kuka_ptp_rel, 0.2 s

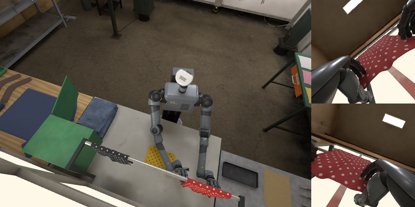R joints 56 4 -53 29 -114 -81 154, 720 52 1075, 94 8 34, -34 -3 94, 49, tips 17 14 123, 27 79 125, 6 79 124, -16 80 121. L joints 41 13 -10 40 17 69 7, 769 241 1066, 92 -22 34, 33 -8 -94, 50, tips 17 -12 124, 26 -78 125, 6 -79 125, -15 -79 121. Torso joints 644. Base. Camera 821 -205 2290, -52 0 -86, -9 100 5

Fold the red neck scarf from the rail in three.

R: GRIP(41.6)
R: SET_thumb({thumb_x 0.0, thumb_y 1.2, thumb_z 0.0})
R: SET_index({index_x -0.3, index_y -2.8, index_z 0.0})
R: SET_middle({middle_x 0.0, middle_y -2.9, middle_z 0.0})
R: SET_ring({ring_x 0.3, ring_y -2.9, ring_z 0.0})
L: PTP_REL {A1 0.09, A2 -0.04, A3 0.00, A4 -0.05, A5 0.01, A6 -0.03, A7 -0.04}
L: GRIP(42.1)
L: SET_thumb({thumb_x 0.0, thumb_y -2.2, thumb_z 0.0})
L: SET_index({index_x -0.3, index_y 2.9, index_z 0.0})
L: SET_middle({middle_x 0.0, middle_y 2.9, middle_z 0.0})
L: SET_ring({ring_x 0.3, ring_y 2.9, ring_z 0.0})
